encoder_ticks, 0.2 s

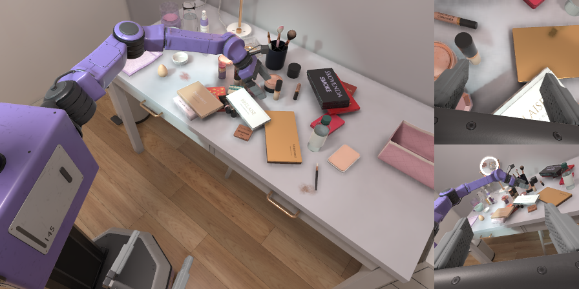R joints 152 78 33 134 19 -35 117, 402 -87 354, 17 98 -7, 92 -19 -33, 94. L joints 111 82 55 69 105 47 -46, 578 635 116, 65 -4 -76, -12 -99 -5, 94. Torso joints 709. Camera 524 -225 882, -9 59 -80, 99 15 0
3773,2940,2419,3573,2261,1647,3374,94,3313,2986,2669,2834,3238,2578,1527,94,709

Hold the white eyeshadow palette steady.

3773,2940,2419,3573,2261,1647,3374,94,3321,2997,2680,2832,3275,2684,1330,94,709
